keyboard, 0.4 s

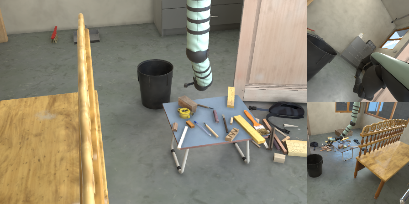R 234 1000 1773, 9 79 61, -1 -61 79, 0, tips 15 38 108, 21 52 109, 5 45 65, -12 42 57, -28 40 52. Base. Camera 1330, -1 55 84, 100 2 0

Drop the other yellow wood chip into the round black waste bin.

B 74 -82 7.7
